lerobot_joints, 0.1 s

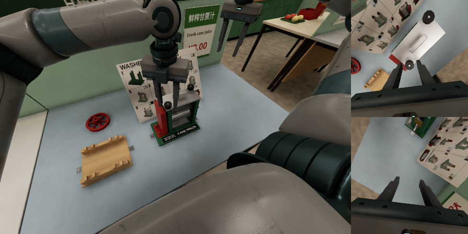R joints 139 64 -125 93 110 -99 88, 542 -506 1127, 0 0 -100, 90 44 0, 66. L joints 102 -3 -79 104 104 -97 -110, 414 -143 1056, 0 1 -100, -62 -78 0, 47. Torso joints 661. Base. Head -26 52. Camera 122 -36 1378, 55 -26 -80, -43 -90 0
{"right_j1.pos": 139.2, "right_j2.pos": 63.8, "right_j3.pos": -125.2, "right_j4.pos": 93.1, "right_j5.pos": 110.2, "right_j6.pos": -99.0, "right_j7.pos": 88.1, "right_grip.pos": 51, "left_j1.pos": 101.7, "left_j2.pos": -3.1, "left_j3.pos": -79.2, "left_j4.pos": 103.7, "left_j5.pos": 103.8, "left_j6.pos": -97.1, "left_j7.pos": -110.0, "left_grip.pos": 37, "t1.pos": 660.7, "forward.pos": 0.0, "left.pos": 0.0, "turn_left.pos": 0.0, "pan.pos": -25.6, "tilt.pos": 52.5}

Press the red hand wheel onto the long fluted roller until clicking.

{"right_j1.pos": 139.6, "right_j2.pos": 62.9, "right_j3.pos": -124.7, "right_j4.pos": 93.4, "right_j5.pos": 111.1, "right_j6.pos": -99.5, "right_j7.pos": 89.3, "right_grip.pos": 51, "left_j1.pos": 102.9, "left_j2.pos": -3.2, "left_j3.pos": -78.3, "left_j4.pos": 103.0, "left_j5.pos": 105.0, "left_j6.pos": -97.7, "left_j7.pos": -110.2, "left_grip.pos": 37, "t1.pos": 660.7, "forward.pos": 0.1, "left.pos": 0.2, "turn_left.pos": 0.0, "pan.pos": -25.5, "tilt.pos": 52.5}
